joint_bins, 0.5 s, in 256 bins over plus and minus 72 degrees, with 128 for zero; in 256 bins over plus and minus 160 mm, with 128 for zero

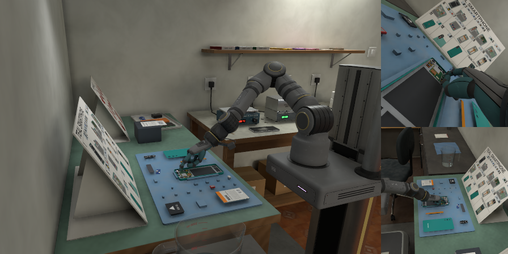R joints 90 56 73 130 -134 24 81, 484 -109 6, 21 0 -98, 98 0 21, 0, tips 27 66 79, 24 93 102, 5 34 53. Torso joints 527. Base. Camera 804 749 452, -32 -90 -30, -94 33 1

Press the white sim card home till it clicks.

129 127 129 129 129 128 128 0 128 128 128 128 127 128 128 128 128 128 128 128 128
